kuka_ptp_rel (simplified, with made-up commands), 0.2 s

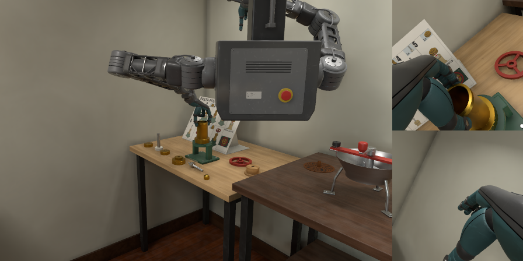R joints 125 16 -75 94 57 -102 81, 517 14 694, 52 1 -85, 84 -19 51, 96, tips 15 -12 123, 21 106 124, 4 106 125, -13 107 122. L joints 107 70 -125 121 -87 34 168, 455 210 193, 0 -1 -100, -54 84 -1, 52, tips 15 -13 124, 23 -80 125, 7 -79 125, -10 -40 65. Torso joints 408. Base. Camera -1128 220 564, 97 1 -25, 1 -100 0

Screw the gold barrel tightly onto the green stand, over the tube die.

L: GRIP(35.5)
L: SET_thumb({thumb_x 0.5, thumb_y -11.3, thumb_z -3.0})
L: SET_index({index_x -0.2, index_y 6.3, index_z -0.7})
L: SET_middle({middle_x -0.6, middle_y 6.3, middle_z -1.9})
L: SET_ring({ring_x 0.0, ring_y 0.2, ring_z -1.3})
